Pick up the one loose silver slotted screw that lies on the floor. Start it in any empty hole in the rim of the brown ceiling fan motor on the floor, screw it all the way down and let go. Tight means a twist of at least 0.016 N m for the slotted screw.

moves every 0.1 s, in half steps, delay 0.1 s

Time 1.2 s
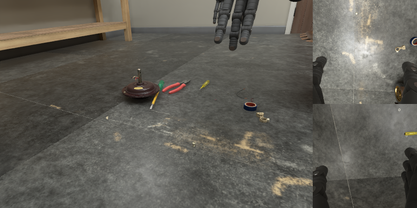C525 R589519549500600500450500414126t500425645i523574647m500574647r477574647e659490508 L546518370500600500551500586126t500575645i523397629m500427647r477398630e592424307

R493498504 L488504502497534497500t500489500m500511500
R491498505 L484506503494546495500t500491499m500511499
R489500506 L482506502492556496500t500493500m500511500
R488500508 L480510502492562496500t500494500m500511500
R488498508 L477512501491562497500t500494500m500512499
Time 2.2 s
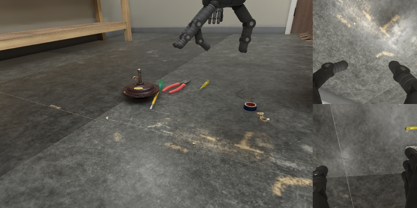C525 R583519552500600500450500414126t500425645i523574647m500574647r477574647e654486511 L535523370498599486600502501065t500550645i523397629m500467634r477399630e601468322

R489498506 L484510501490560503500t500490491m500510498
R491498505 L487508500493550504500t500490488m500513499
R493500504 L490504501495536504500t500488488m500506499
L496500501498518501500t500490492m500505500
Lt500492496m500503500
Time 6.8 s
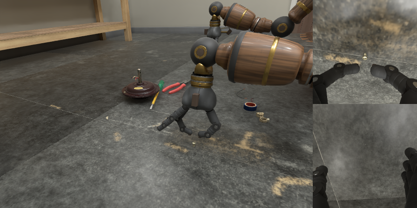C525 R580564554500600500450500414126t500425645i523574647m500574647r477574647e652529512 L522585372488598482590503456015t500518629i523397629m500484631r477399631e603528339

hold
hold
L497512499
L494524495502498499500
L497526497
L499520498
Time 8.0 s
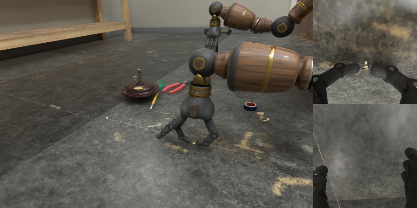C525 R580564554500600500450500414126t500425645i523574647m500574647r477574647e652529512 L521592371488598483590503457015t500518629i523397629m500484631r477399631e604530342

Lt500495500m500505500
Lt500496500m500505500
Lt500496500m500505500
Lt500501499m500501499
Lt500499498i500504504m500504497r500500499
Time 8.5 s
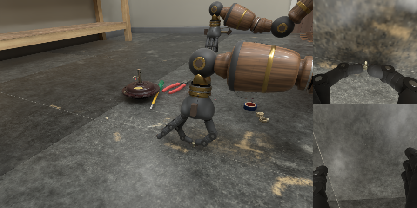C525 R580564554500600500450500414126t500425645i523574647m500574647r477574647e652529512 L521591371488598483590503457005t500513629i523397629m500490631r477400631e604530342

Li500506505r500503502
Lt500497499i500506505r500503503
Li500506505m500503499r500502501
Li500506505
L500496500t500498499r500502501
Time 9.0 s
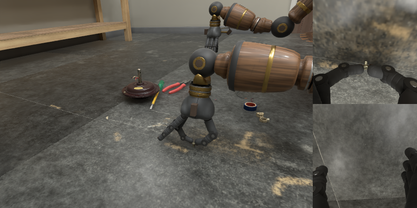C525 R580564554500600500450500414126t500425645i523574647m500574647r477574647e652529512 L521591371488598483590503457004t500513629i523403634m500491630r477405636e604530342

L500488500i500501501r500506504
L499476498
L499466498t500498499r500506504
L500462500
L501464502
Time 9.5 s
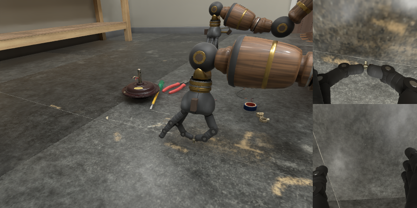C525 R580564554500600500450500414126t500425645i523574647m500574647r477574647e652529512 L521587371488598483590503457004t500513629i523406637m500491630r477411640e603528340

L500476500
hold
hold
hold
L495490516500512500500
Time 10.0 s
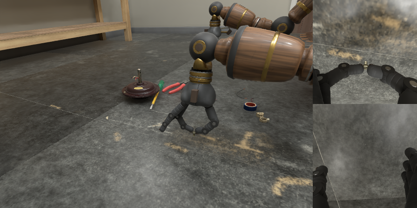C525 R580564554500600500450500414126t500425645i523574647m500574647r477574647e652529512 L521582371488598483590503457004t500513629i523406637m500491630r477413641e602526338

L491480537500526500500
L486478555502536499500
L482478569502542499500
L481480579499546498500
L480482588499546498500
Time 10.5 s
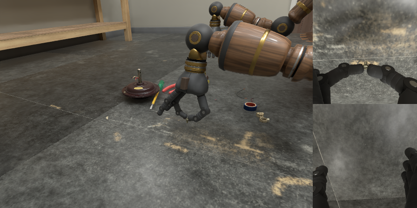C525 R580564554500600500450500414126t500425645i523574647m500574647r477574647e652529512 L517577385484598488573503432004t500513629i523406637m500491630r477413641e600530346

L477484593502546499500
L477486593502546499500
L477490593499546498500
L477492593499546498500
L477492593500546500500
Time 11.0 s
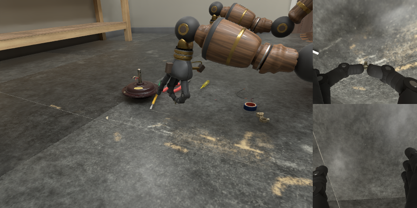C525 R580564554500600500450500414126t500425645i523574647m500574647r477574647e652529512 L511573411483598496536502407004t500513629i523406637m500491630r477413641e595535371

L477494591500546500500
L475496592499546498500
L473498593499546498500
L473500593500546500500
L472502591502546499500
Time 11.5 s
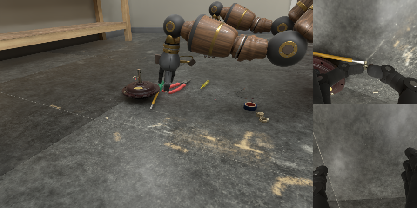C525 R580564554500600500450500414126t500425645i523574647m500574647r477574647e652529512 L504572437484599503492502400004t500513629i523406637m500491630r477413641e588531395

L470504585500546500500
L470508579500546500500
L472510564500546500500
L475510546500544500500
L480510529500536500500
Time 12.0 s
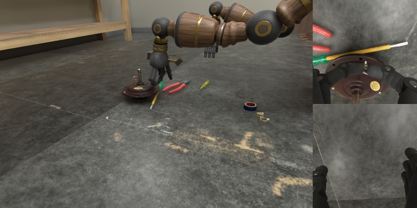C525 R580564554500600500450500414126t500425645i523574647m500574647r477574647e652529512 L495575458488599509450502414004t500513629i523406637m500491630r477413641e579518412

L486510517500528500500
L492506507500516500500
hold
hold
hold
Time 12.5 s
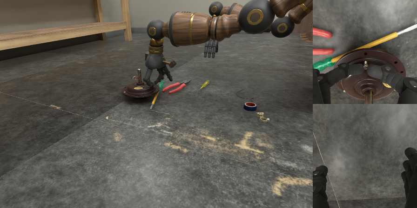C525 R580564554500600500450500414126t500425645i523574647m500574647r477574647e652529512 L493577462490599510435502424004t500513629i523406637m500491630r477413641e574510416

L503506497
L507512496
L507514496
L504512499
L502508499
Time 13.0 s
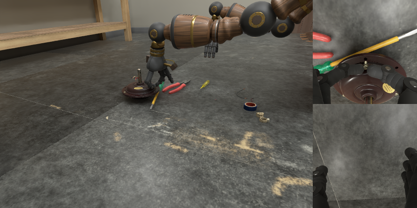C525 R580564554500600500450500414126t500425645i523574647m500574647r477574647e652529512 L494579461490599510436502424004t500513629i523406637m500491630r477413641e575512415

hold
L500500500
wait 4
L500502500
L500504500
L499504503
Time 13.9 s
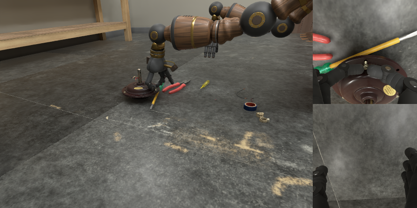C525 R580564554500600500450500414126t500425645i523574647m500574647r477574647e652529512 L494581461490599510436502424004t500513629i523406637m500491630r477413641e575512415

L499502503
hold
L500502500
L500502500
L500502500
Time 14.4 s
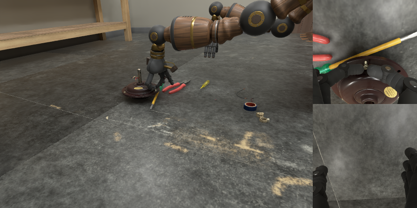C525 R580564554500600500450500414126t500425645i523574647m500574647r477574647e652529512 L494582461490599510436502424004t500513629i523406637m500491630r477413641e575511415

hold
hold
hold
L500500500t500496498i500501501m500506497r500501501
L500502500r500502501
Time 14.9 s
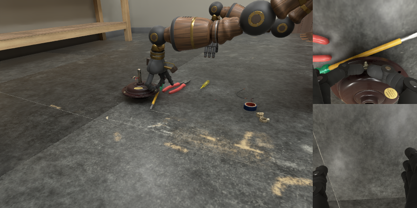C525 R580564554500600500450500414126t500425645i523574647m500574647r477574647e652529512 L494582461490599510436502424004t500513629i523406637m500491630r477413641e575511415

Lt500499499m500502499r500501500
Lt500501500i500499499m500499500r500499499
Lt500502500m500498500r500498499
Li500499499
Lt500501500i500496497m500497500r500494496
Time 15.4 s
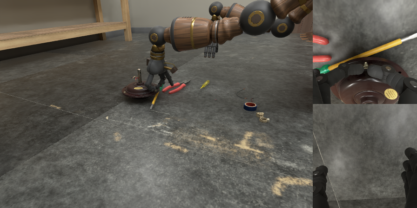C525 R580564554500600500450500414126t500425645i523574647m500574647r477574647e652529512 L494582461490599510436502424005t500513629i523407637m500491630r477413641e575511415

Li500494495r500490493
L501500497497500503500i500493494r500488492
L501498497496492508500r500491493
L502498499503458503500i500496497r500494495
L501500502509422495500
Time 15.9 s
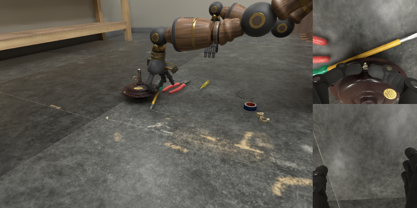C525 R580564554500600500450500414126t500425645i523574647m500574647r477574647e652529512 L494582461487599508438499422008t500514629i523400631m500488630r477402633e576513415

L501500502512406492500i500499499r500498498
L500498500512410492500t500496500m500504500r500498499
L502500499507448496500t500495500
L500498500500496500500m500505500
L500500500495546504500t500498500m500499500
